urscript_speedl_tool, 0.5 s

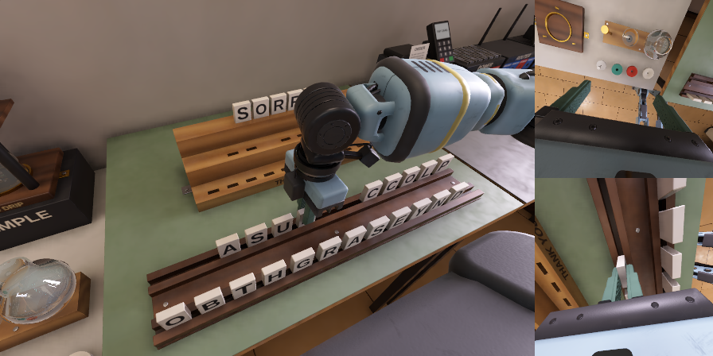R 73 380 272, 0 100 0, 40 1 -92, 11. L -463 174 21, 0 100 0, 91 0 41, 110. Base. Head -24 46. Camera 1291, 0 72 69, 100 0 0

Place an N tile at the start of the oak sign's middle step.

speedl(in_tool([-0.028, -0.071, -0.142, 0.00, 0.00, 0.00]), a=5) # right
rq_move(254) # right
speedl(in_tool([0.000, 0.000, 0.000, 0.00, 0.00, 0.00]), a=5) # left
rq_move(0) # left
set_base([0.000, 0.000, 0.000])
set_head([0.00, 0.00])
